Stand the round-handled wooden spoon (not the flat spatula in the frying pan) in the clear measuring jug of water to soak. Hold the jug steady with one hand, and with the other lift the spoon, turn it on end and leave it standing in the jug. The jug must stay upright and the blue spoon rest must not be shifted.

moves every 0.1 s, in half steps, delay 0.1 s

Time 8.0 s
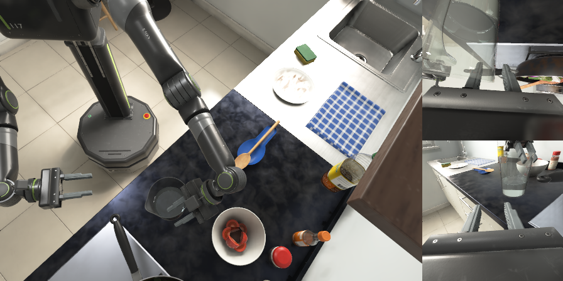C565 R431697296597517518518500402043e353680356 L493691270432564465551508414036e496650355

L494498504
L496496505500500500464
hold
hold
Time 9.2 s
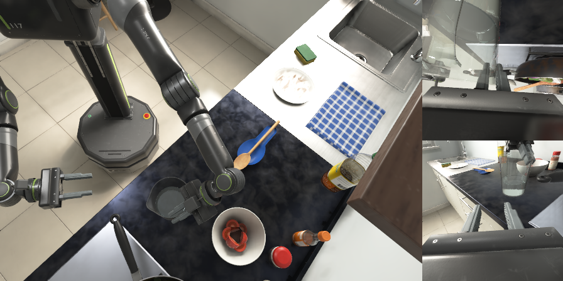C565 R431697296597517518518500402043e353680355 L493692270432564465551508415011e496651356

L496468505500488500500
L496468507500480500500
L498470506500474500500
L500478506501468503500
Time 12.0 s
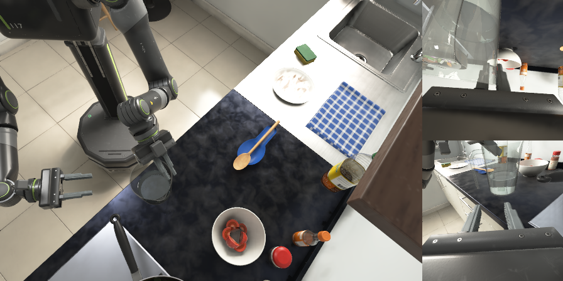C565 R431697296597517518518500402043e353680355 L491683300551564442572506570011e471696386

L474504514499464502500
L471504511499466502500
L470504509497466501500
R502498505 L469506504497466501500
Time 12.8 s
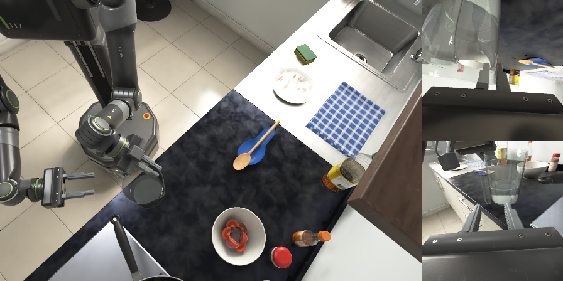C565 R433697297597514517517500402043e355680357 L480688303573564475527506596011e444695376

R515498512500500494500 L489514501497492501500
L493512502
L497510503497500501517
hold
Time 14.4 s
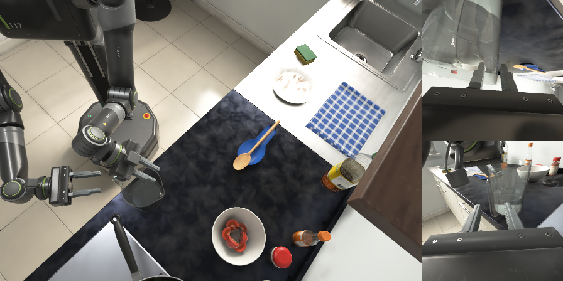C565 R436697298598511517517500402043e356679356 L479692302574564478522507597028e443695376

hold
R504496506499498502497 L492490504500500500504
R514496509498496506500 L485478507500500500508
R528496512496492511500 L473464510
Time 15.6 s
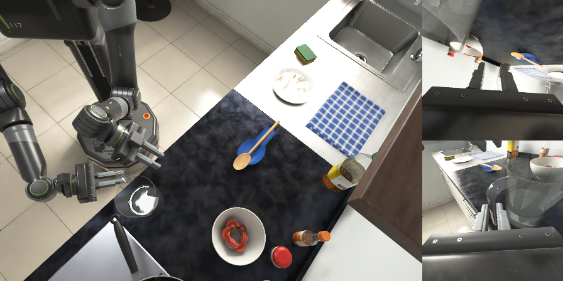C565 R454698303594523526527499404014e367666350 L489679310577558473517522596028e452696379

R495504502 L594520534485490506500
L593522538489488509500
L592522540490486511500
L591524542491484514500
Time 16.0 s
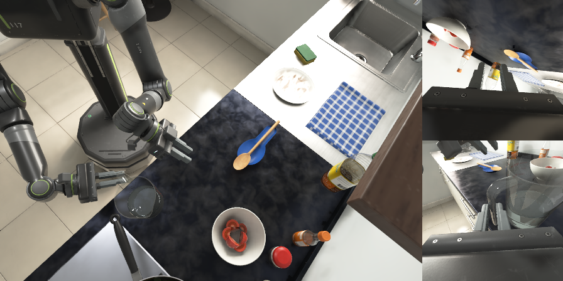C565 R454698303594523525527498404013e367666351 L510684318576560475506532595028e480694390

L591526544490482516500
L588526547492482518500
L587526549495482520500
L585524548495482520500
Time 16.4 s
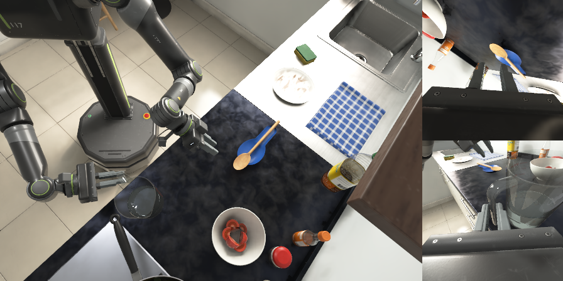C565 R454698303594523525527498404013e367666350 L531690328570568481489537592028e506682403

L584526550497480522500
L584526552497478522500
L583524554497478522500
L581522555499478523500
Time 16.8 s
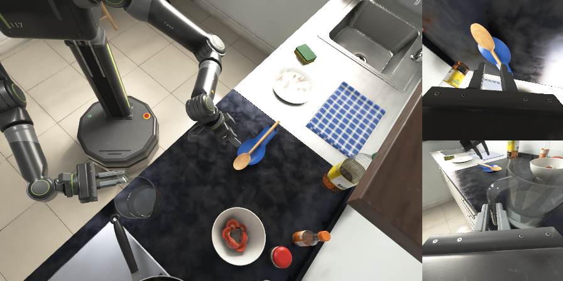C565 R454698303594523525527498404013e367666350 L553697340559580492465535587028e522664416

L582520556500478523500
L582518558500478525500
L579516559500476523500
L579514559500474523500
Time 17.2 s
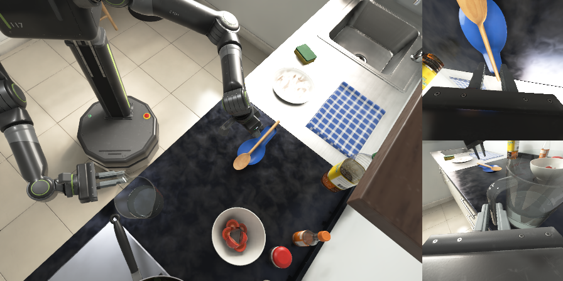C565 R454698303594523525527498404013e367666350 L571702352544590502444526579028e529648422

L577512558500476523500
L569508553502478520500
L557504545501482515500
L538502532501486511500
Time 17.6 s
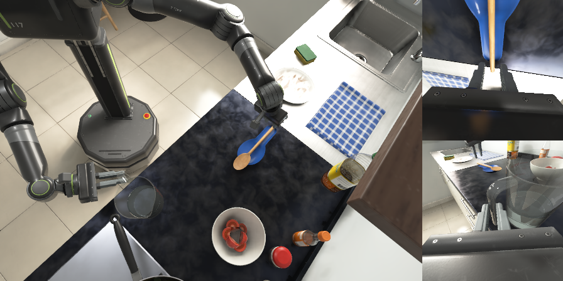C565 R454698303594523525527498404013e367666350 L585704362531595508430517570028e531644421

L524498523502492507500
L511498512501496503500
hold
hold
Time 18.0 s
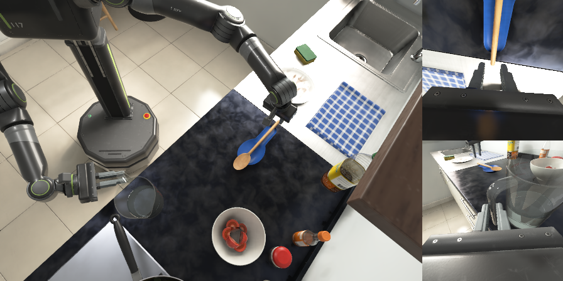C565 R454698303594523526527498404013e367666350 L589704364527596510427514567028e531644419

hold
hold
hold
hold
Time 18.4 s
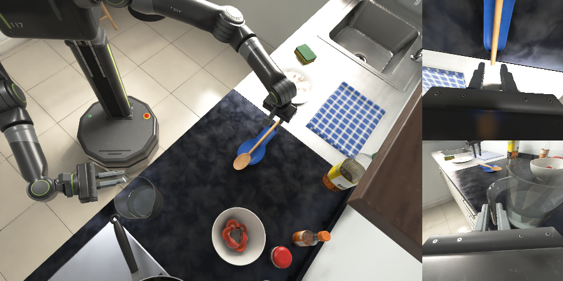C565 R454698303594523526527498404013e367666350 L589704364528596510427514567028e531644419

L495496502
hold
hold
L497498501
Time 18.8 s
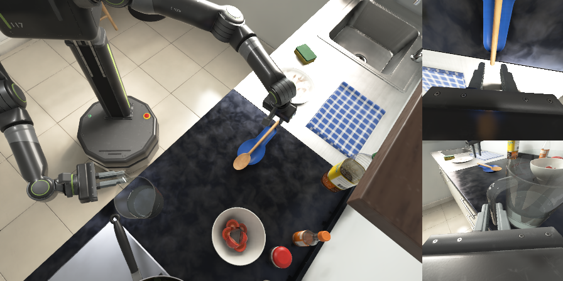C565 R454698303594523526527498404013e367666350 L589704364528596510427514567028e531643419

hold
hold
R496504501502502505500
R499504504502502507500
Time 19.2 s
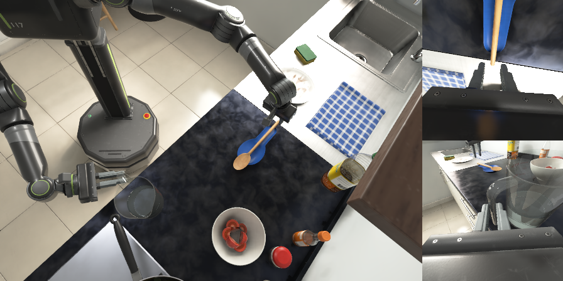C565 R454698303594524526527498404013e367666350 L589704364528596510427514567028e531644419

R502504505501502511500
R504504506500502513500
R505504504500502513500
R502504505501504509500
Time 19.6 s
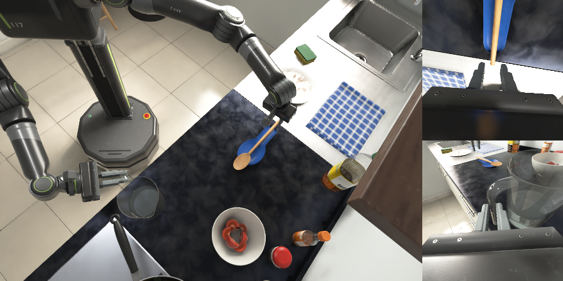C565 R456698303592532525527498404013e369666351 L589704364528596510427514567028e531644419

R501504504502502507500
R497504503502502505517
hold
R490504503
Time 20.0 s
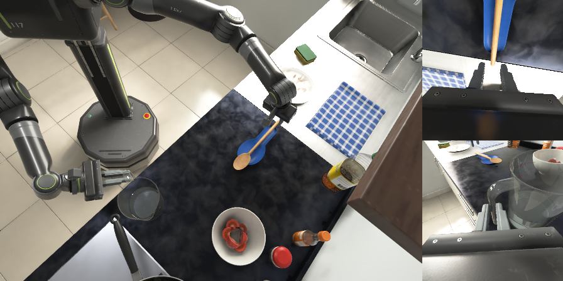C565 R458698303591534524527497404012e370666352 L589704364528596510427514567028e531644419

hold
hold
hold
hold
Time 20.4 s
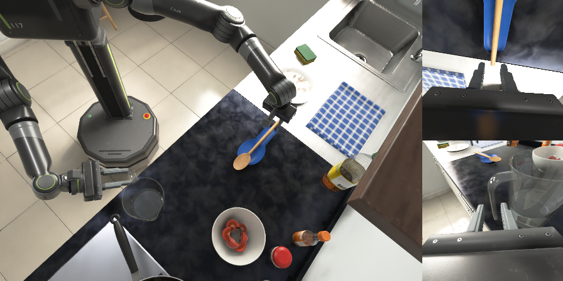C565 R457699303591535524526499403030e370667353 L589704364528596510427514567028e531643419

hold
hold
R496496505
R496496507
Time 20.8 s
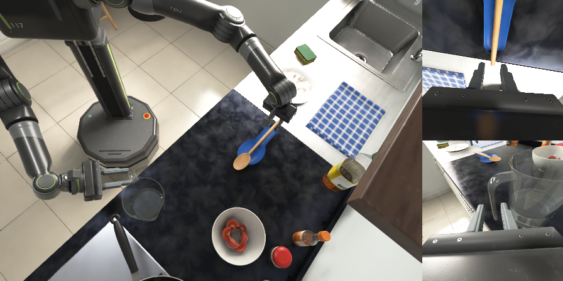C565 R457699303591535524526499403030e370667353 L589704364528596510427514567028e531643419

R496496507
hold
hold
R500496506
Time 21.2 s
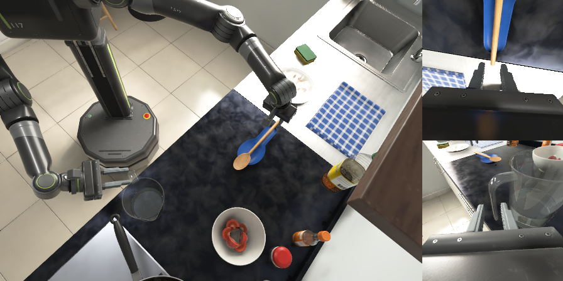C565 R457699304591535524526499403030e370668353 L589704364528596510427514567028e531643419

R506494506500498500500
R514492509
R520492511500498500500
R521492513500496500500
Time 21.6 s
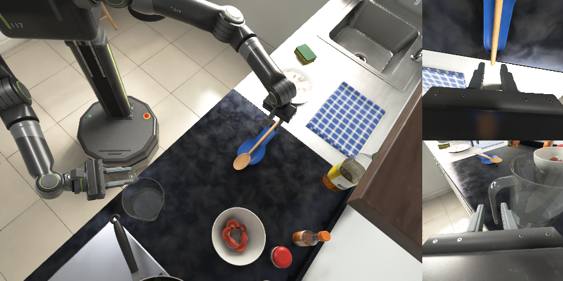C565 R460698304590535525527500404030e372664351 L589704364528596510427514567028e531643419

R521490513
R513492513500498500500
R505494510
hold
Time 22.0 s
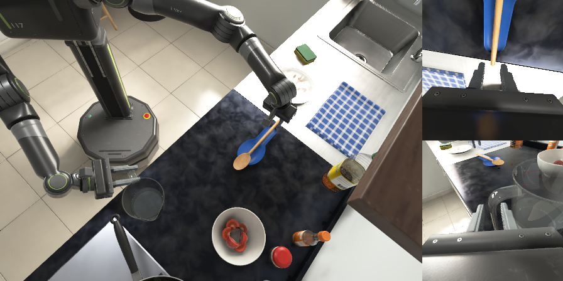C565 R465698305590535527529500404030e375656348 L589704364528596510427514567028e531643419

hold
hold
R495496509500500500497
hold
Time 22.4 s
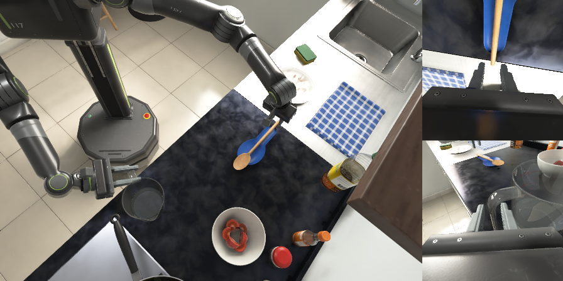C565 R465698305590535527529500404030e375655348 L589704364528596510427514567028e531643419

hold
hold
R493494508500500500497
hold
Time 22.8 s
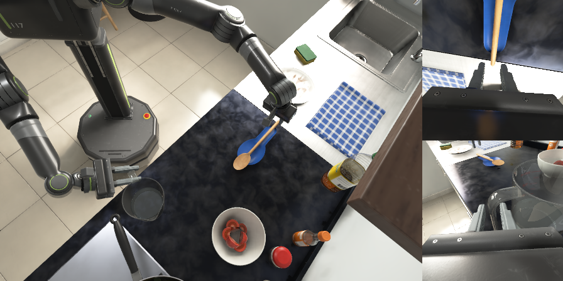C565 R465698305590535527529500404024e375655348 L589704364528596510427514567028e531643419

R493494508501500498497
hold
R494496506500500500497
hold
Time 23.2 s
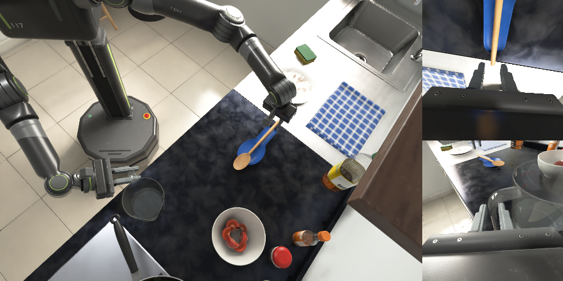C565 R465698305590534527529500404018e376654348 L589704364528596510427514567028e531643419

R494494506498500499497
hold
R493496508500500500497
hold
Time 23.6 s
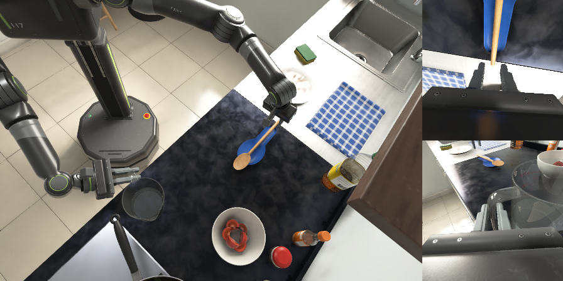C565 R465698305590534527529500404012e376653347 L589704364528596510427514567028e531643419

R493496508500500500497
Re498508506
hold
hold
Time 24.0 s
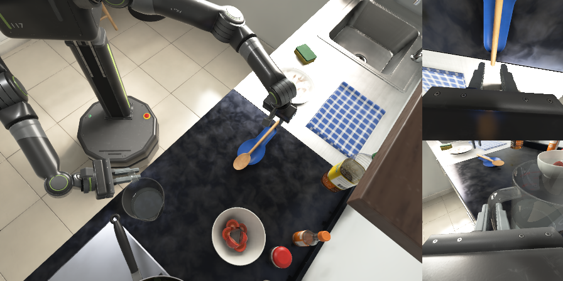C565 R465698305590534527529499404012e375654348 L589704364528596510427514567028e531643419

hold
hold
L498496506497500503500
L500498506494502506500
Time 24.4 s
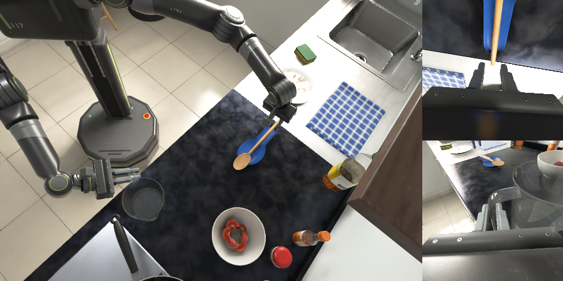C565 R465698305590534527529499404012e375654348 L589704364526596508427514567028e531643419

L502502511488502511500
L504504514482502515500
L506512513480504516500
L508522509482504515500
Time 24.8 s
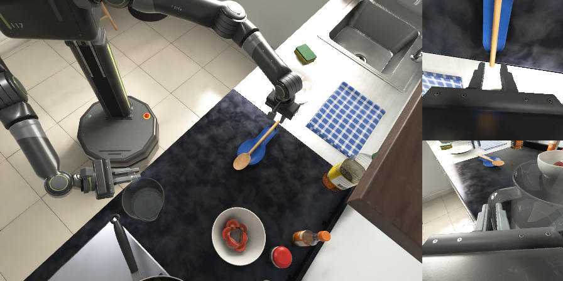C565 R465698305590534527529499404012e376653347 L590706366516599497427514567028e532641422

L504534506488502511500
L502542501492502506500
L500540500
L500532500500500500500
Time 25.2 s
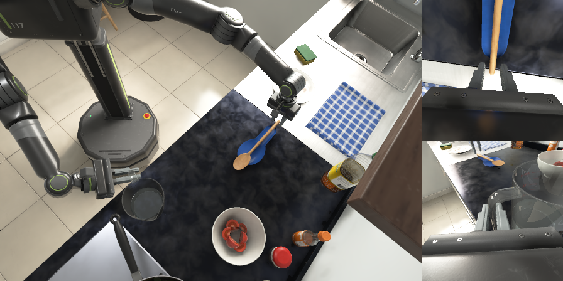C565 R465698305590534527529499404012e376653347 L592715366510599491427514567028e530646418

L498522499
L497512501
L497504503
hold
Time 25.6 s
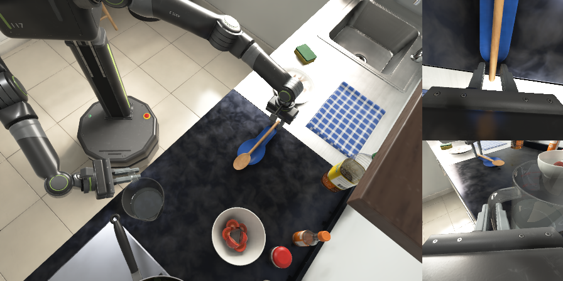C565 R465698305590534527529499404012e376653347 L593719366510599491427514567028e529649415

hold
L497494503500500500472
hold
L495496502
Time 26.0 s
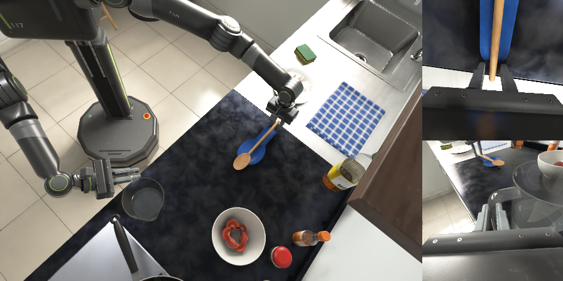C565 R465698305590534527529499404012e376653347 L593719366510599491427513567028e529649414

hold
hold
hold
hold
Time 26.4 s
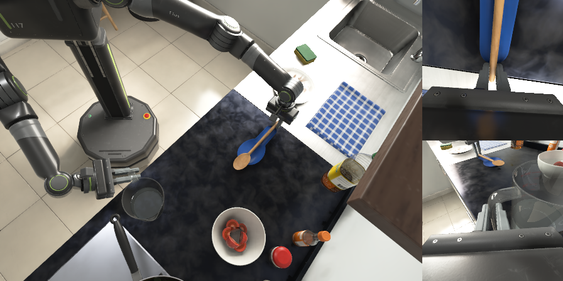C565 R465698305590534527529499404012e376653347 L593719366510599491427514567011e529649414

hold
hold
L494496504
L494496506
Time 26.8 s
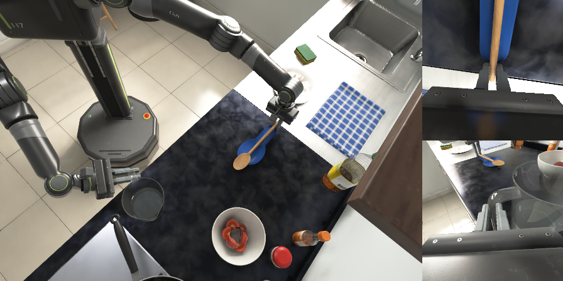C565 R465698305590534527529499404012e376653347 L593719366510599491427514567011e529649414

hold
hold
hold
L494490504
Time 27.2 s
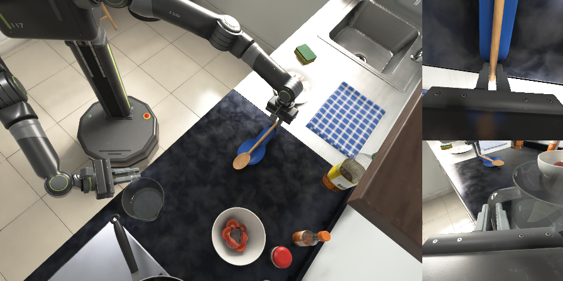C565 R465698305590534527529499404012e376653347 L592719366510599491427514567011e529649415

L495480502498500499500
L492466499499502497500
L486456493498506495500
L478446484499512489500
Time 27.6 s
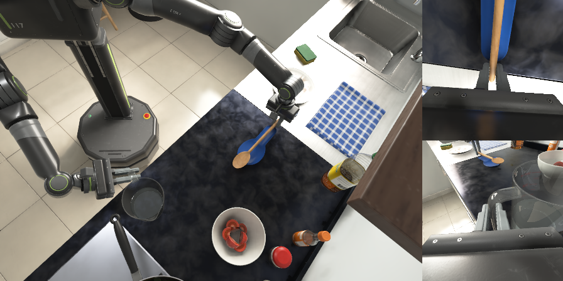C565 R465698305590534527529499404012e376653347 L591713365512599490429516568011e530645420

L468440476499516485500
L458436469498520480500
L452438462499524478500
L450436460498526476500
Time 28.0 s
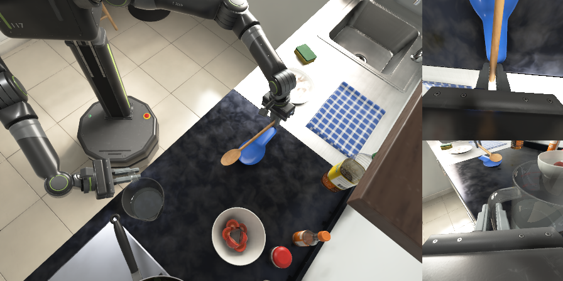C565 R465698305590534527529499404012e376653347 L583700358525596487443525578011e533633428

L449434457498526476500
L447432458498528476500
L447432458498528476500
L445430458498526476500
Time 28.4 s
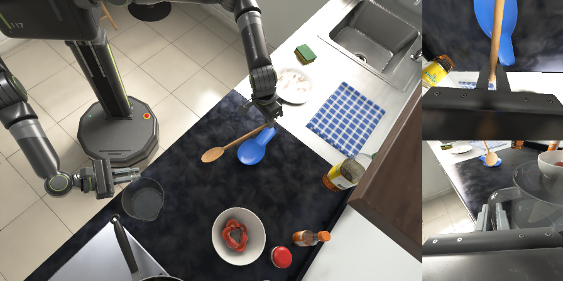C565 R465698305590534528530499404012e376653347 L572686348540589479466535587011e534618429

L445428458498526474500
L445428458498526474500
L445426458498526474500
L442426459498526476500
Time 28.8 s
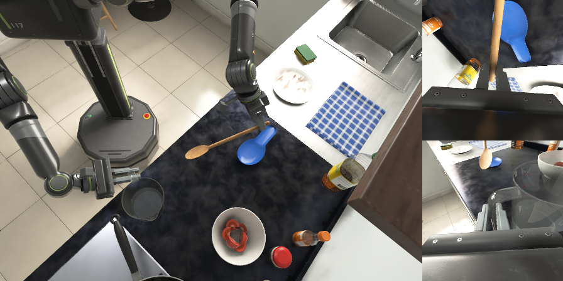C565 R465698305590534528530499404012e376653347 L558669336553579468495541591011e533609426

L442426459498526476500
L442426459496526473500
L440428458496526473500
L438428458498526474500
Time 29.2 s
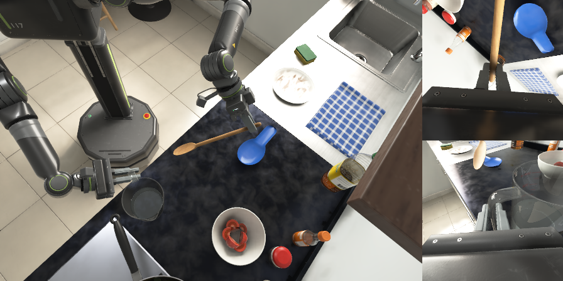C565 R465698305590534528530499404012e376653347 L547655328559568457518541589011e534617422

L437428455498526474500
L434430452496528473500
L432432451496528473500
L431434453496526473500
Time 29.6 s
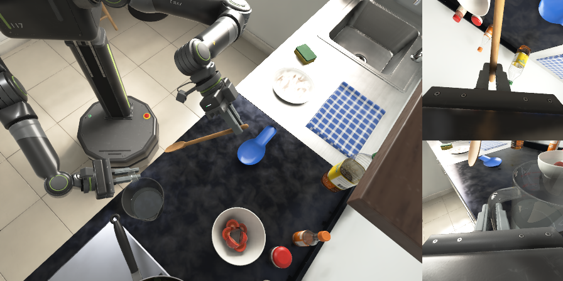C565 R465698305590534528530499404012e376653347 L533640317561555443544536582011e532635409

L430434451496526473500
L428436450496526473500
L426440449496526473500
L425444449496526475500
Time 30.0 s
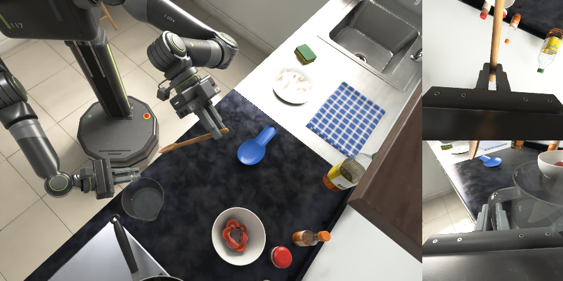C565 R465698305590534528530499404012e376653347 L518626306558542430566527570011e522649387

L423446448494526475500
L423450448494526475500
L421454448494526475500
L417460446492526474500
